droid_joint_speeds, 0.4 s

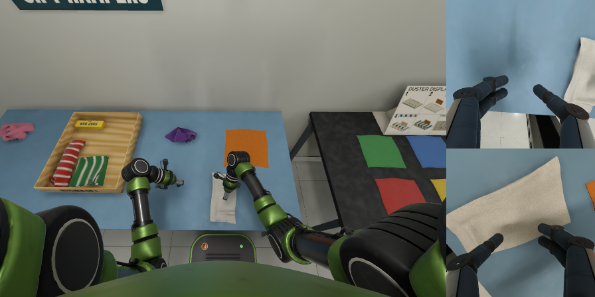R joints -23 4 78 30 -108 45, 387 -27 62, 3 6 -100, 94 -35 1, 55, tips 0 -37 145, 12 35 147, -12 35 146. L joints 18 -14 111 41 -103 77, 381 238 151, 10 -1 -100, 0 -100 1, 40, tips 0 29 146, 12 -28 147, -12 -28 147. Torso joints 801. Base. Head 0 60. Camera 99 1 989, 49 0 -87, 0 -100 0

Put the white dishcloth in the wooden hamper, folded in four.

[-0.24, 0.09, -0.20, -0.22, -0.05, -0.27, 0.56, 0.000, 0.000, 0.000, 0.000, 0.000, 0.000, 0.000, 0.000, 0.000, 0.00, 0.00, 0.00, 0.00, 0.00, 0.00, 0.69, 0.000, 0.000, 0.000, 0.000, 0.000, 0.000, 0.000, 0.000, 0.000, 0.000, 0.000, 0.000, 0.000, 0.00, 0.00]
